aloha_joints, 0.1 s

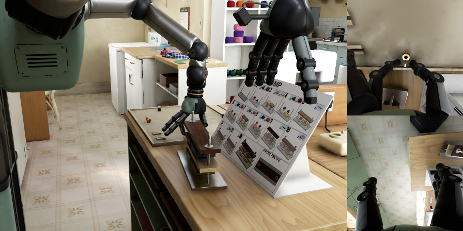R joints 150 56 -139 113 -83 29 45, 455 -371 343, 0 0 -100, 0 100 0, 126, tips 0 -75 145, 23 74 147, 0 74 147, -23 74 147. L joints 95 36 -126 90 -59 6 -42, 525 263 27, -7 1 -100, 99 -11 -7, 18, tips 0 19 145, 23 -102 129, 0 -17 147, -23 -101 131. Torso joints 812. Base. Camera 96 -875 461, 29 91 -28, 95 -30 0
[1.650, 0.629, -2.205, 1.577, -1.032, 0.107, -0.737, 0.14, 0.000, 0.019, 0.145, 0.023, -0.102, 0.129, 0.000, -0.017, 0.147, -0.023, -0.101, 0.131, 2.617, 0.971, -2.423, 1.974, -1.449, 0.505, 0.793, 1.00, 0.000, -0.075, 0.145, 0.023, 0.074, 0.147, 0.000, 0.074, 0.147, -0.023, 0.074, 0.147, 0.812, 0.000, 0.000, 0.000]

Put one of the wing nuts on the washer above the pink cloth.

[1.649, 0.627, -2.205, 1.575, -1.032, 0.107, -0.737, 0.10, 0.000, 0.014, 0.145, 0.023, -0.102, 0.129, 0.000, -0.012, 0.147, -0.023, -0.103, 0.129, 2.616, 0.971, -2.423, 1.973, -1.449, 0.506, 0.793, 1.00, 0.000, -0.075, 0.145, 0.023, 0.074, 0.147, 0.000, 0.074, 0.147, -0.023, 0.074, 0.147, 0.812, 0.000, 0.000, 0.000]
